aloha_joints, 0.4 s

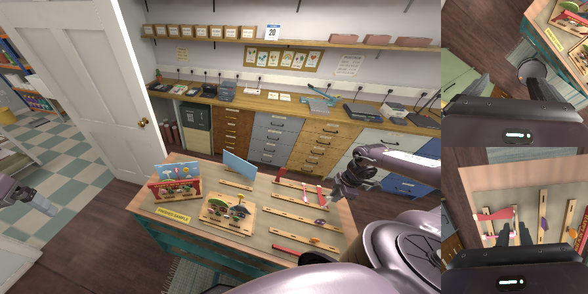R joints 80 95 -114 71 -58 12 19, 258 -663 129, 0 0 -100, -77 64 0, 20. L joints -16 135 20 112 -70 39 134, 419 343 431, 0 0 -100, -1 -100 0, 110. Torso joints 894. Base. Head -22 42. Camera 120 -22 776, 69 -28 -67, -38 -93 0
[-0.272, 2.361, 0.357, 1.958, -1.217, 0.678, 2.335, 1.00, 1.391, 1.651, -1.985, 1.235, -1.019, 0.204, 0.325, 0.19, 0.894, 0.000, 0.000, 0.000, -0.388, 0.735]

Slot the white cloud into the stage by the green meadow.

[-0.271, 2.361, 0.356, 1.959, -1.217, 0.678, 2.334, 1.00, 1.372, 1.632, -2.010, 1.225, -0.975, 0.219, 0.343, 0.19, 0.894, 0.000, 0.000, 0.000, -0.387, 0.735]
